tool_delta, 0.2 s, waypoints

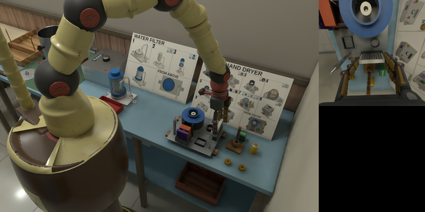R 257 879 846, 11 99 -5, 50 -1 87, 79. Base. Camera 969, -1 67 74, 100 2 0

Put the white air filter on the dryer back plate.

R501500506500500500490 B500500500
